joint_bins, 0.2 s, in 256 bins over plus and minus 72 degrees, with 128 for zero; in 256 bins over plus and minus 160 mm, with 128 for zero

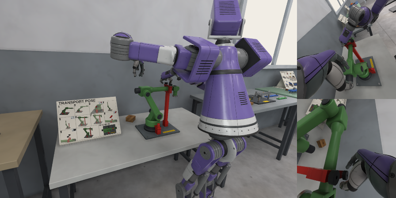R joints 54 10 -52 112 2 -90 -13, 507 10 387, 57 -43 -70, 60 80 0, 28, tips 14 17 124, 15 76 125, 7 44 68, -10 42 61. L joints 122 76 -101 102 119 -70 -41, 414 294 473, -1 3 -100, -43 90 3, 38, tips 15 -20 124, 24 -73 125, 6 -73 125, -10 -40 66. Torso joints 525. Base. Camera -557 675 614, 86 -41 -29, -42 -91 4

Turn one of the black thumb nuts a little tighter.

128 129 128 129 130 130 126 69 129 129 128 128 127 128 127 128 132 128 127 132 128 128 128 128 128 128 128 100 128 128 128 128 128 128 128 128 128 128 128 128 128 128 128 128
